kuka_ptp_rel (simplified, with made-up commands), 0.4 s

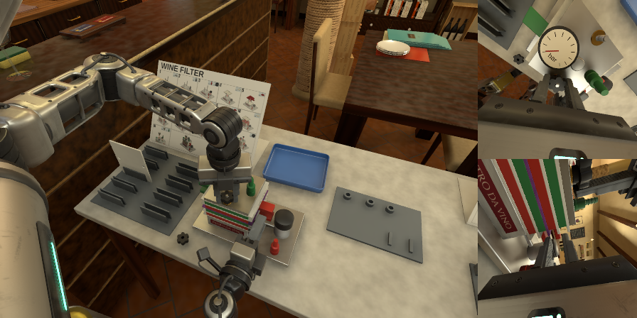R joints 6 9 -56 93 -84 -26 5, 433 88 98, 86 51 0, 0 0 100, 21. L joints 82 47 -93 115 82 -84 127, 391 167 151, 0 0 -100, 85 -52 0, 29. Torso joints 473. Base. Camera 192 -179 662, 40 59 -70, 82 -57 -1

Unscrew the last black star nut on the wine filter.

L: PTP_REL {A1 -2.17, A2 0.01, A3 2.62, A4 0.11, A5 -1.01, A6 -1.67, A7 34.56}
L: GRIP(0.0)
